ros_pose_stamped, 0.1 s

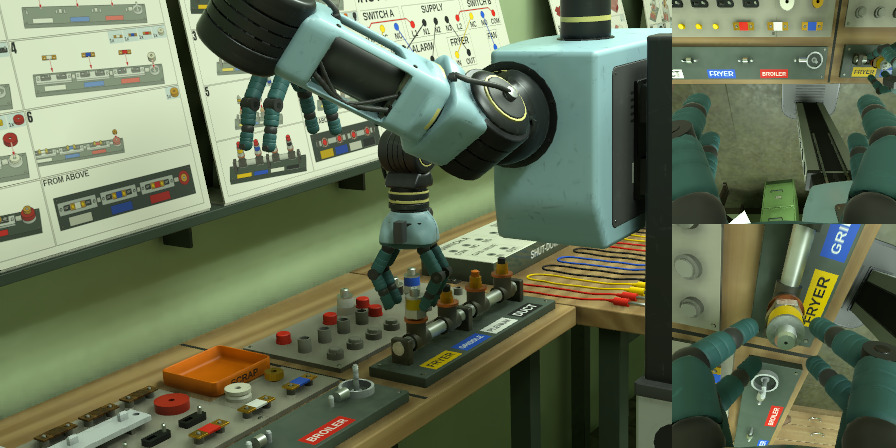R 353 -39 103, -2 8 -100, -96 -27 0, 39, tips 18 -28 131, 19 28 131, -19 27 131, -19 -28 131. L 359 203 388, 0 0 -100, 0 -100 0, 112, tips 19 66 131, 19 -66 131, -19 -66 131, -19 66 131. Base. Camera -544 1279 597, 60 -77 -23, -79 -60 -5
right_pose: {position: {x: 0.3525, y: -0.0390, z: 0.1029}, orientation: {x: -0.796, y: 0.604, z: 0.032, w: 0.023}}
right_gripper: {position: 0.0392}
right_thumb: {thumb_x: 0.0183, thumb_y: -0.0277, thumb_z: 0.1313}
right_index: {index_x: 0.0186, index_y: 0.0277, index_z: 0.1314}
right_middle: {middle_x: -0.0186, middle_y: 0.0273, middle_z: 0.1308}
right_ring: {ring_x: -0.0186, ring_y: -0.0278, ring_z: 0.1312}
left_pose: {position: {x: 0.3588, y: 0.2027, z: 0.3884}, orientation: {x: 1.000, y: 0.001, z: -0.001, w: 0.000}}
left_gripper: {position: 0.1117}
left_thumb: {thumb_x: 0.0186, thumb_y: 0.0661, thumb_z: 0.1310}
left_index: {index_x: 0.0186, index_y: -0.0661, index_z: 0.1310}
left_middle: {middle_x: -0.0186, middle_y: -0.0661, middle_z: 0.1310}
left_ring: {ring_x: -0.0186, ring_y: 0.0661, ring_z: 0.1310}
base: {forward: 0.0000, left: 0.0000, turn_left: 0.000}

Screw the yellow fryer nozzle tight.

right_pose: {position: {x: 0.3437, y: -0.0440, z: 0.1035}, orientation: {x: -0.941, y: 0.337, z: 0.038, w: 0.012}}
right_gripper: {position: 0.0391}
right_thumb: {thumb_x: 0.0183, thumb_y: -0.0276, thumb_z: 0.1313}
right_index: {index_x: 0.0186, index_y: 0.0283, index_z: 0.1314}
right_middle: {middle_x: -0.0186, middle_y: 0.0271, middle_z: 0.1309}
left_pose: {position: {x: 0.3588, y: 0.2027, z: 0.3883}, orientation: {x: 1.000, y: 0.001, z: 0.000, w: 0.000}}
